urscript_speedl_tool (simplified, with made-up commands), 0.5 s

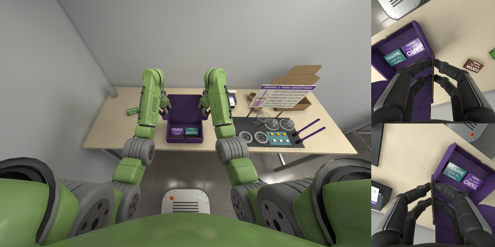R 121 593 468, -3 100 6, -88 1 -48, 0, tips 18 -8 146, 18 5 146, -18 6 146, -18 -7 147. L -131 594 467, 3 100 6, -89 0 46, 0, tips 18 6 146, 18 -7 146, -18 -7 146, -18 6 146. Base. Head 0 57. Camera 786, 0 84 54, 100 0 0

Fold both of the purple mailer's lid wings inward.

right: speedl(in_tool([-0.001, 0.041, 0.003, 0.04, 0.00, 0.96]), a=5)
right: rq_move(254)
right: set_thumb([0.000, 0.000, 0.000])
right: set_index([0.000, 0.000, 0.000])
right: set_middle([0.000, 0.000, 0.000])
right: set_ring([0.000, 0.000, 0.000])
left: speedl(in_tool([0.000, -0.040, 0.004, -0.05, 0.00, -0.97]), a=5)
left: rq_move(255)
left: set_thumb([0.000, 0.000, 0.000])
left: set_index([0.000, 0.000, 0.000])
left: set_middle([0.000, 0.000, 0.000])
left: set_ring([0.000, 0.000, 0.000])
set_base([0.000, 0.000, 0.000])
set_head([0.00, 0.00])
